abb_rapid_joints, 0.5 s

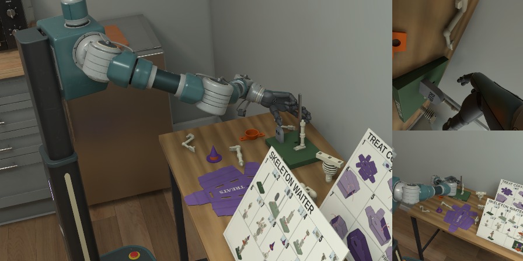R joints 64 30 -92 73 3 -94 23, 644 -300 920, -5 -97 -25, 98 0 -20, 96, tips 15 -11 123, 24 106 124, 6 106 125, -10 40 70, -21 38 64. Torso joints 758. Base. Camera -353 -1643 1903, 36 78 -51, 88 -47 -8
MoveAbsJ [64.1,29.9,-92.2,73.0,3.1,-93.8,22.8], vmax, fine, tool0;
g_MoveTo 96.0;
Set_thumb [15.0,-11.1,123.2];
Set_index [23.9,105.5,124.2];
Set_middle [5.8,105.9,125.4];
Set_ring [-10.4,40.2,69.5];
Set_little [-21.3,38.3,64.0];
Set_torso [757.5];
Set_base [0.0,0.0,0.0];

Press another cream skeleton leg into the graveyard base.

MoveAbsJ [63.7,30.7,-90.6,75.1,4.2,-95.6,24.4], vmax, fine, tool0;
g_MoveTo 80.4;
Set_thumb [14.9,1.7,123.9];
Set_index [23.9,93.4,125.4];
Set_middle [5.8,96.4,125.2];
Set_ring [-10.0,40.1,66.0];
Set_little [-21.0,38.6,60.0];
Set_base [0.0,-0.1,0.0];
